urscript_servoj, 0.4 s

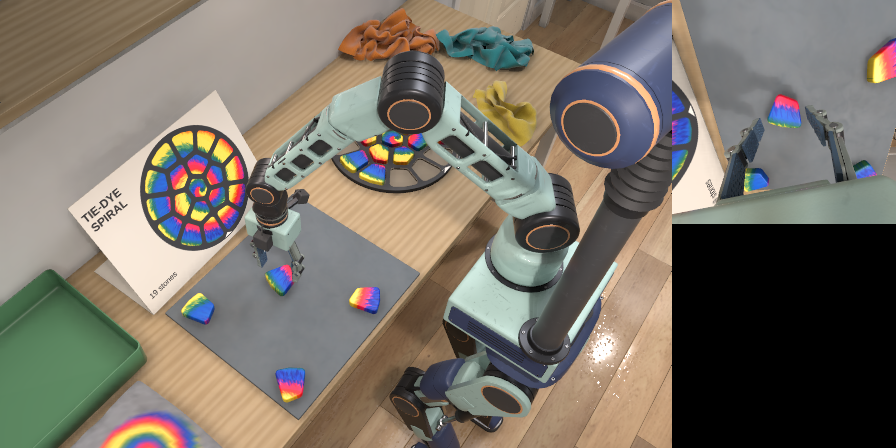R joints -34 40 -6 103 6 38 104, 460 240 68, 0 -1 -100, -98 -18 0, 75. Torso joints 376. Base. Camera -95 760 1224, 36 -47 -80, -79 -61 0
servoj([-0.5906, 0.6923, -0.1022, 1.8049, 0.1016, 0.6551, 1.8161])
rq_move(117)
set_torso([0.376])
set_base([0.000, 0.000, 0.0000])

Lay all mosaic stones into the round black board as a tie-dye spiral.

servoj([-0.6231, 0.7227, -0.1181, 1.7849, 0.1281, 0.6349, 1.8945])
